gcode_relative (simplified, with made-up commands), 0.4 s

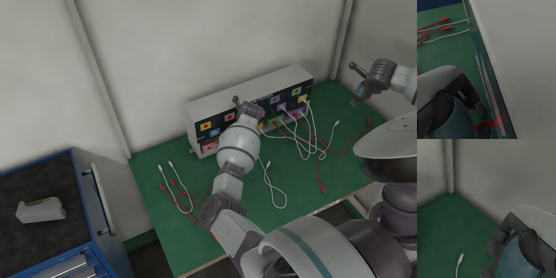R 619 -527 212, 22 26 -94, 33 -93 -18, 6, tips 24 39 134, 26 78 135, 9 54 93. L 812 -69 45, 35 -37 -86, 4 -91 41, 3, tips 22 -42 133, 27 -75 136, 9 -56 79. Base. Camera -124 405 1190, 64 -25 -73, -43 -90 -8

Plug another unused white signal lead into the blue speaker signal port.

T1 G91 G1 X2.0 Y69.3 Z-3.4 A-1.4 B-0.5 C-3.8 S6.9
T2 G91 G1 X-18.0 Y7.8 Z30.6 A0.0 B-0.1 C-0.5 S7.1
T2 M100 (thumb) 1.0 -0.8 -0.3
T2 M100 (middle) 0.0 0.6 9.1
M100 (base) -0.4 0.0 0.0
